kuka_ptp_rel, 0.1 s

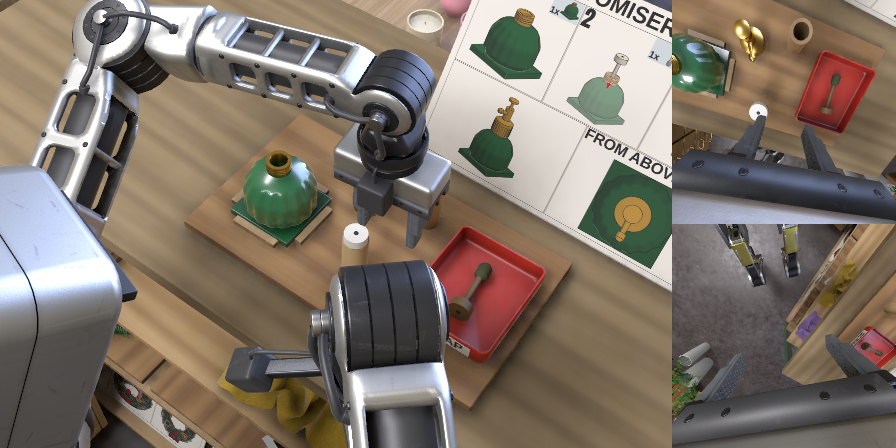R joints 117 6 -69 83 -64 115 -93, 341 19 261, 0 0 -100, 0 100 0, 110. L joints -40 122 55 99 -68 94 84, 424 326 149, 5 4 -100, 76 -65 1, 50. Torso joints 343. Camera 267 -225 883, 11 60 -79, 99 -16 1

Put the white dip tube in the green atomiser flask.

L: PTP_REL {A1 0.91, A2 -1.98, A3 -0.46, A4 0.71, A5 0.14, A6 0.93, A7 -0.78}
